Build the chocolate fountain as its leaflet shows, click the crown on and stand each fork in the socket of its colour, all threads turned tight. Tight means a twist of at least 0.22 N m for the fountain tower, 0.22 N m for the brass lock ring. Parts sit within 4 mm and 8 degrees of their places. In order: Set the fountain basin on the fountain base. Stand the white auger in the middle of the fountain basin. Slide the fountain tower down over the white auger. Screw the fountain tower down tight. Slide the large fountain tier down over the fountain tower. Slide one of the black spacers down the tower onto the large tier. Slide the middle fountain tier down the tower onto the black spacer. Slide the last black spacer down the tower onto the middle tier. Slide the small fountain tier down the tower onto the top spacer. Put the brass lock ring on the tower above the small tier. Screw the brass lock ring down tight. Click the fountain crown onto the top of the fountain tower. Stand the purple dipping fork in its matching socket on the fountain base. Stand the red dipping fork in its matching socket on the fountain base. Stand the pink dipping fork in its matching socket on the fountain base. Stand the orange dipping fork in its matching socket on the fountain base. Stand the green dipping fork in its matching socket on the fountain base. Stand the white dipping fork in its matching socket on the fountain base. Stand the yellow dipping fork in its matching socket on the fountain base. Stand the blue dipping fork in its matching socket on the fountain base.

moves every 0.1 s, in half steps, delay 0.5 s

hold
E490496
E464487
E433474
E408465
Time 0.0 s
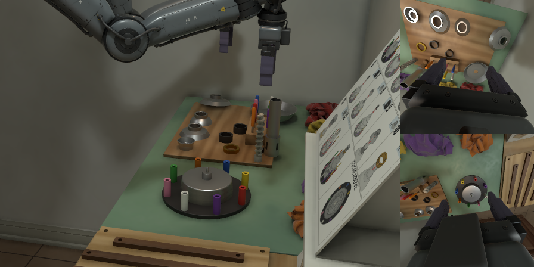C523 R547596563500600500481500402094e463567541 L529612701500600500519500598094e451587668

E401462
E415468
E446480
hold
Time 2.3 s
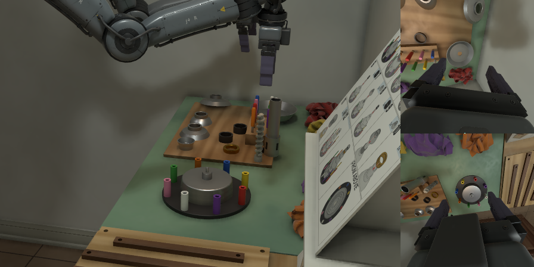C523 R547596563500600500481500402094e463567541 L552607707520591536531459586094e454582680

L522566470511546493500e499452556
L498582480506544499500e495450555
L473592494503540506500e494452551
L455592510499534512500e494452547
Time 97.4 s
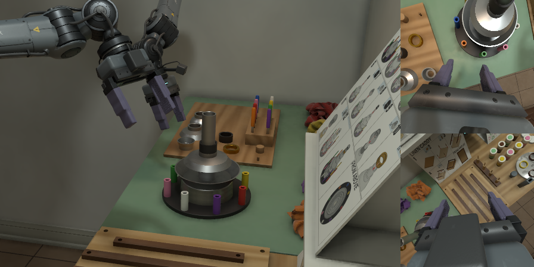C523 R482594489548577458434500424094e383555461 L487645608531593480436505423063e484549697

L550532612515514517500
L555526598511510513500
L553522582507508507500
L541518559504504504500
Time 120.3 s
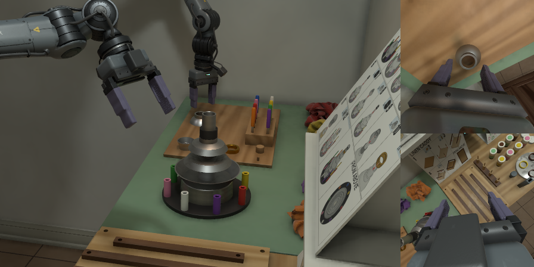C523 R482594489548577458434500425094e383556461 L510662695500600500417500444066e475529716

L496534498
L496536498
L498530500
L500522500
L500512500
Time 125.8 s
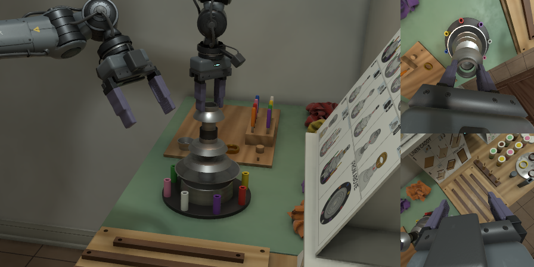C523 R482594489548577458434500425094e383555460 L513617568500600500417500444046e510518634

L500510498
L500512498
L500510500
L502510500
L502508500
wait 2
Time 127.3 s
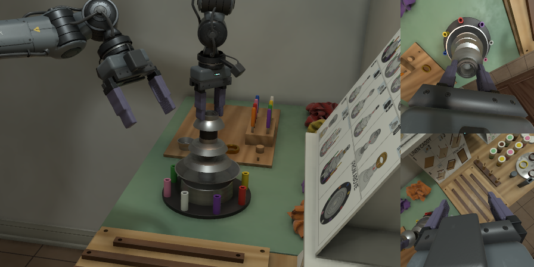C523 R482594489548577458434500425094e383555460 L513625567500600500417500444046e509523632

hold
L500502500500500500518
hold
hold
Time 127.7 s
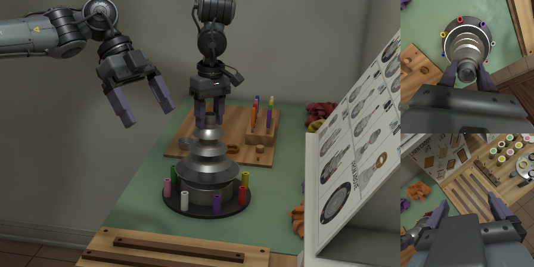C523 R482594489548577458434500425094e383555460 L513629567500600500417500444046e509525632

hold
hold
hold
hold
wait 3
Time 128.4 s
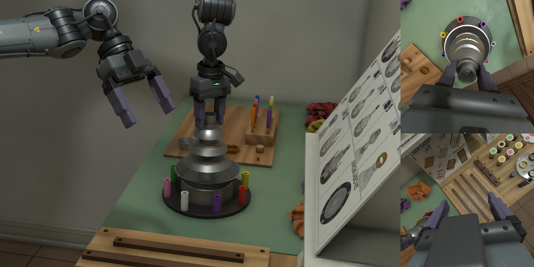C523 R482594489548577458434500425094e383555460 L513629567500600500417500444063e509525631

L500482500
L500462500
L502446500
L500438500
L500446500
L500464500
L498482500
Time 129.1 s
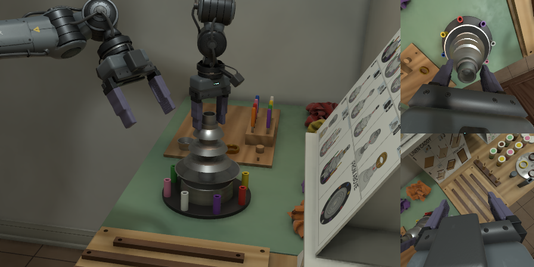C523 R482594489548577458434500425094e383555461 L513628567500600500417500444064e509524632

hold
hold
hold
B500500496
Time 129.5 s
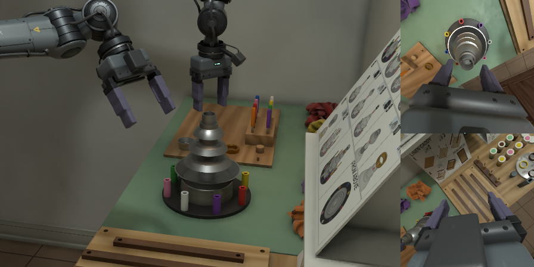C523 R482594489549577458434500425094e383555461 L513616567501600500417500444064e511517634

B500500484
B500500467
B500500452
B500500442
B500500437
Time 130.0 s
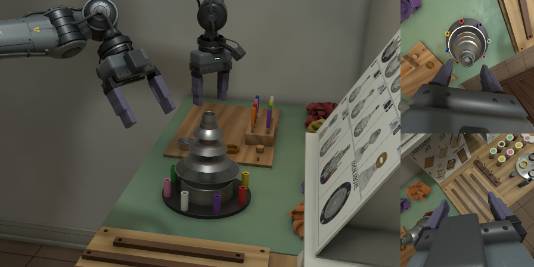C523 R482594489548577458434500425094e382555461 L513613567500600500417500444064e511516634

B500500436
B500500440
B500500451
B500500465
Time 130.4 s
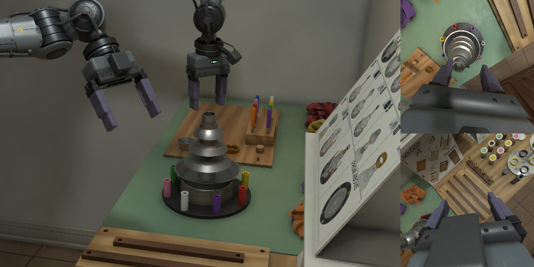C523 R470594481543577452426500433094e365555465 L509613555500600500411500454064e516516619

B500500481
hold
hold
hold
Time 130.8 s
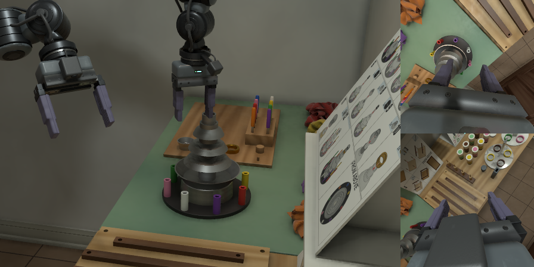C523 R448594471533577445415500448094e343555475 L501613536500600500404500472064e519516599

hold
hold
L507494519500496500500
L515486541500492500500
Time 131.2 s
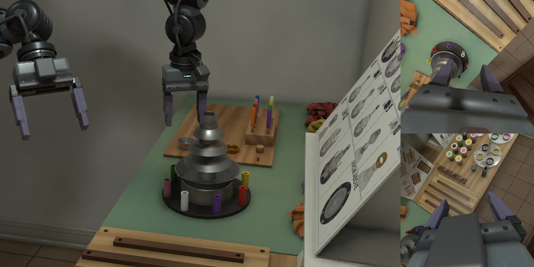C523 R442594469531577444412500452094e339555477 L498613531500600500403500477064e519516595

L524484568500488500500
L529486590500482500500e537474582
L537494606500474500500e535466598
L541502615501470502500
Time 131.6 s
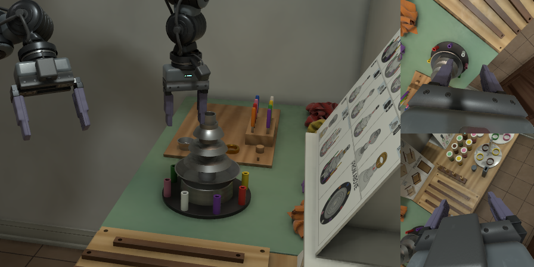C523 R442594469531577443412500452094e339555477 L498613533500600500403500475064e520515597

L539516619501466502500
L539528619500464500503
L539536614500462500500
L537544611500460500500e493514607
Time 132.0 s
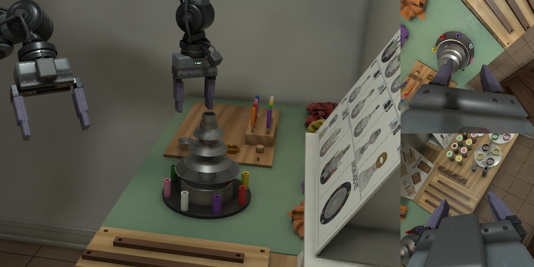C523 R442594469531577444412500452094e339555477 L505610552501600500408501462064e528510615

L535554607503460501500
L536558605500460500504
L535566601500460500500
L534572599500460500500
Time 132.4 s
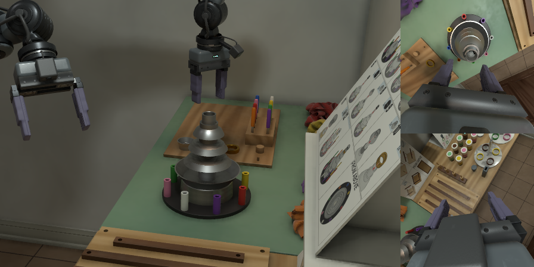C523 R442594469531577444412500452094e339555477 L513614575500600499419500441064e531512635

L533578593500462500500
L529584590500466500500
L529588584499470498500e480528532
L526590578499472498500e485530516
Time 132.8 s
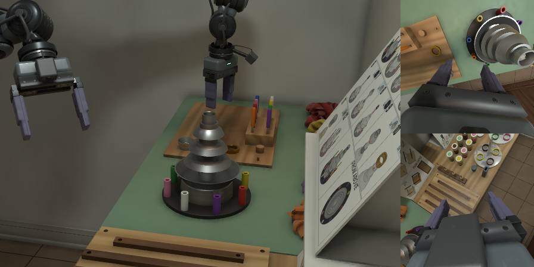C523 R442594469531577444412500452094e339555477 L522629602500600500445500416068e527518663

L523588567500480500500
L519580553500486500500
L513560532
L507540514
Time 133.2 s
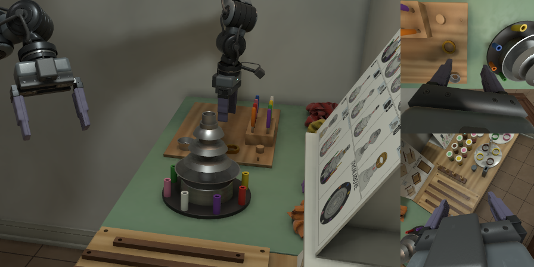C523 R442594469531577444412500452094e339555477 L529648623500600500470500405068e521525674

L503520505
hold
hold
hold
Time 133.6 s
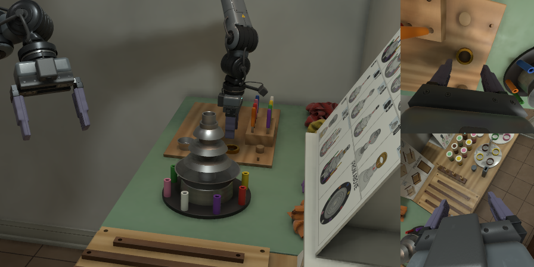C523 R442594469531577443412500452094e339555477 L533664634499600500481500402068e520531674

hold
L500512500
L502526499
L499534498
L499534498
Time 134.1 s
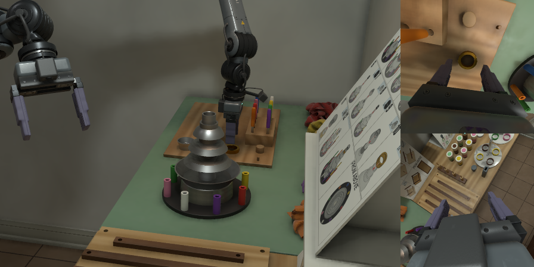C523 R442594469531577443412500452094e339555477 L533667635500600500481500402068e519534673

L500530500
L500522500
L500510500
hold
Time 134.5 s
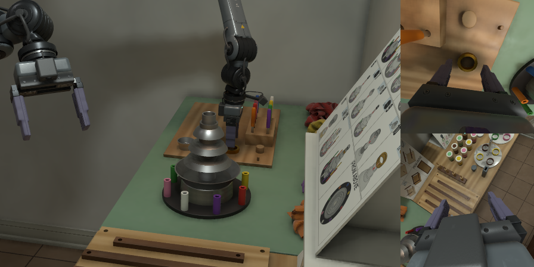C523 R442594469531577444412500452094e339555477 L533671635500600500481500402068e519536671

hold
L500500500500500500460
L500500500500500500460
L500500500500500500460
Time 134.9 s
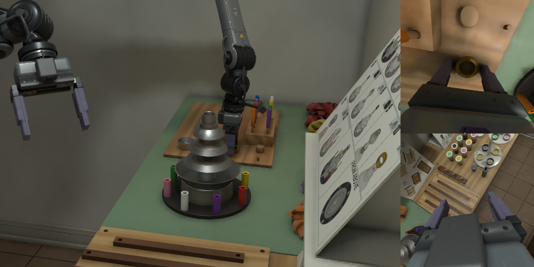C523 R442594469531577443412500452094e339555477 L533677635500600500481500402068e519541667

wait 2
L500500500500500500460
L500500500500500500490
L500500500500500500490
L500500500500500500490
hold
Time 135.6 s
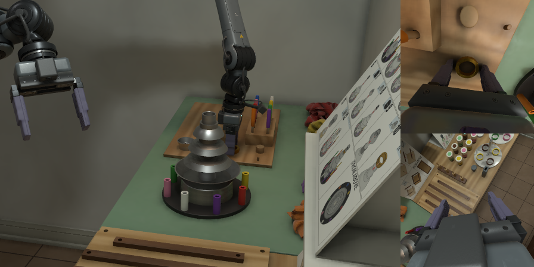C523 R442594469531577444412500452094e339555477 L533677635500600500481500402051e519541667

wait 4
L500482500
L499464494
L496446478500494500500
L487434459500486500500
L482426444500466500500
L480422434500446500500
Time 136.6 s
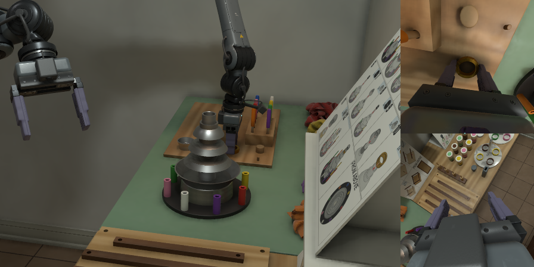C523 R442594469531577443412500452094e339555477 L533676635500600500481500402050e519540668

L479426432501438502500
L482434438501434502500
L483442442501434502500
L482446444500434500500e512492479
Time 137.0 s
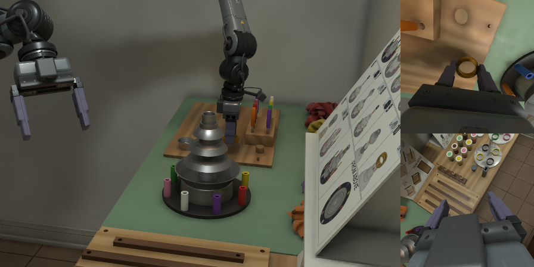C523 R442594469531577444412500452094e339555477 L531662627501600500495500400050e520533672

L482448444500432500500e514492473
L484450448501432502500e511498473
L483452446501434502500e513496467
L483452446500434500500
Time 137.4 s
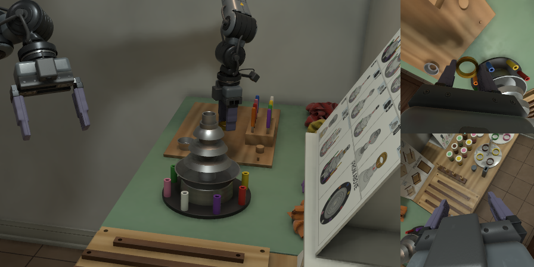C523 R442594469531577444412500452094e339555477 L527648614500600500538500407050e521531672

L484450443500434500500
L482448442501434502500
L481448436501432502500e517486443
L480448430500434500500e523462427
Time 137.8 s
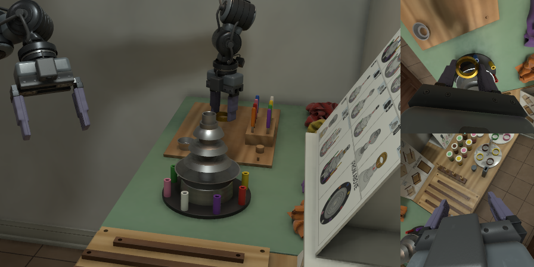C523 R442594469531577443412500452094e339555477 L523636602500600500579500439050e523530667

L477448424500440500500e522446412
L477454423500446500500e516444408
L481474436500464500500e508458423
L486498456501482502500e501484446
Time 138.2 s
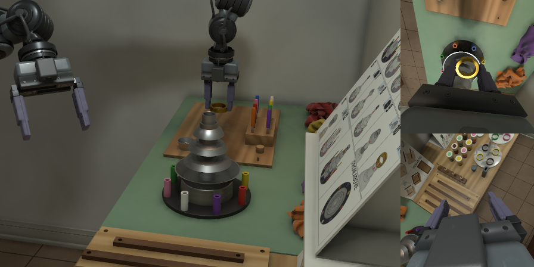C523 R442594469531577443412500452094e339555477 L519623587500600500600500492050e527528654

L491516476
L498526490
L499520498
hold
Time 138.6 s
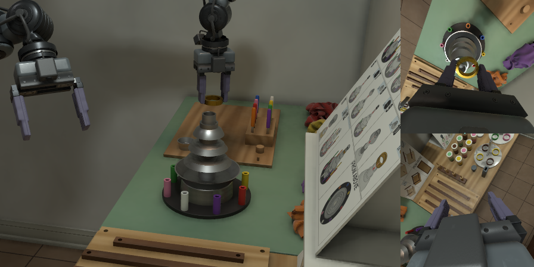C523 R442594469531577443412500452094e339555477 L514614572501600500596500528050e531519640

hold
hold
hold
L500502500
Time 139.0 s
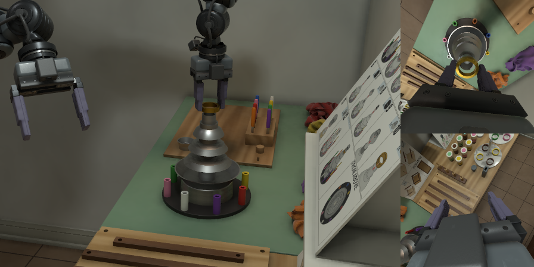C523 R442594469531577443412500452094e339555477 L513618568500600500595500533050e530519631

L499506498
L499510498
L499510498
L500510500
L502510499
L500510500
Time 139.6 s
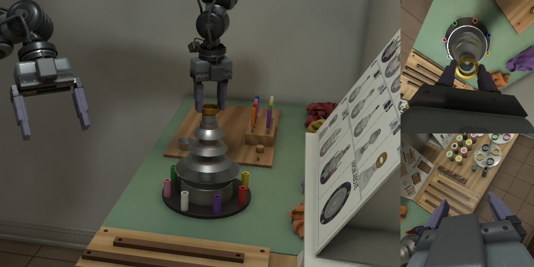C523 R442594469531577444412500452094e339555477 L513619568500600500595500533050e530519632

L500510500
L500510500
L499510498
L499510498
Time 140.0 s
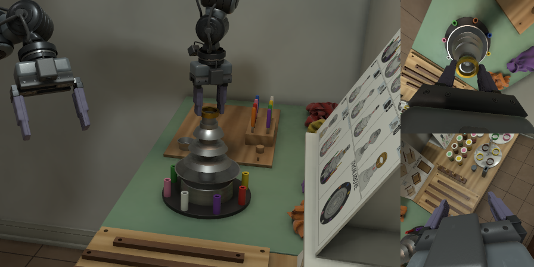C523 R442594469531577444412500452094e339555477 L513621567500600500595500533050e530521631

L502510499
L502510499
L500500500
hold
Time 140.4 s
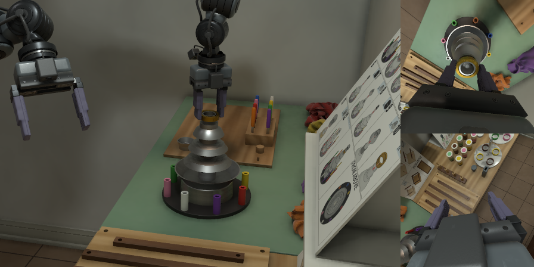C523 R442594469531577444412500452094e339555477 L513624568500600500595500533050e530522630

L500498500
hold
hold
hold
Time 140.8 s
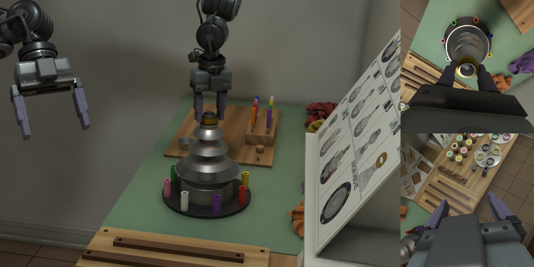C523 R442594469531577444412500452094e339555477 L513625567499600500595500533049e530523631

L500498500499504498506
L500498500499528498500
L500500500500558500500
L500500500500586500500
L500500500500604500500e502476486
L500500500500610500500
L502500499500612500500e501474484
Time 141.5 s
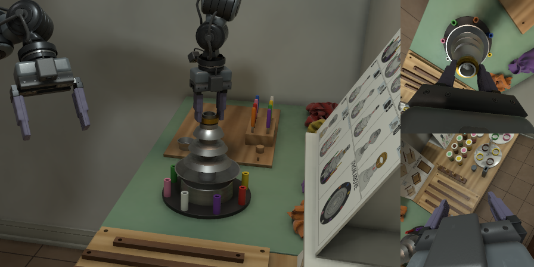C523 R442594469531577444412500452094e339555477 L513625567500600500596500528049e530523631

L502500499499612498500
L502500499499612498500e500472480
L502498499499612498500
L502498499499612498500
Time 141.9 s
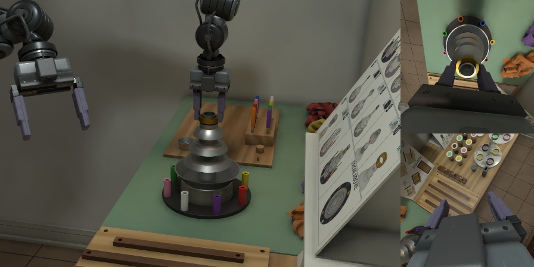C523 R442594469531577444412500452094e339555477 L512625567500600500596500471049e530520629

L504498498499612498500e498494492
L504498498500614500500
Re500500500 L504498498498612501500e501500502
L503498496497612499500
